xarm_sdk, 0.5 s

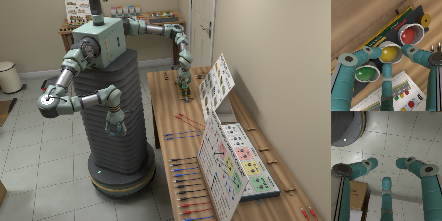R 303 -385 107, -2 -2 -100, 29 -96 1, 35, tips 0 -25 147, 22 13 147, -22 13 147. L 442 279 82, -20 39 -90, -41 80 44, 33, tips 0 36 147, 19 -7 146, -16 -8 146. Base. Camera 974 -1276 1016, -33 74 -58, 93 37 -4
right.set_servo_cartesian([302.8, -384.7, 107.0, 179.2, 1.3, 16.7])
right.set_gripper_position(211)
right.move_thumb(0.0, -25.4, 147.0)
right.move_index(21.8, 13.4, 146.8)
right.move_middle(-22.3, 13.1, 146.9)
left.set_servo_cartesian([442.0, 279.3, 81.8, 153.7, -0.1, -152.9])
left.set_gripper_position(199)
left.move_thumb(0.0, 36.2, 147.0)
left.move_index(18.5, -7.4, 146.5)
left.move_middle(-15.8, -8.3, 145.7)
base.move(0.0, 0.0, 0.0)

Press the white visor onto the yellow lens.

right.set_servo_cartesian([302.7, -384.5, 107.0, 179.2, 1.3, 16.7])
right.set_gripper_position(210)
right.move_index(22.0, 13.3, 147.0)
right.move_middle(-22.3, 13.2, 147.0)
left.set_servo_cartesian([440.5, 281.7, 74.7, 153.4, 0.0, -148.5])
left.set_gripper_position(200)
left.move_thumb(0.0, 35.2, 147.0)
left.move_index(17.1, -7.3, 145.6)
left.move_middle(-16.7, -12.1, 147.0)
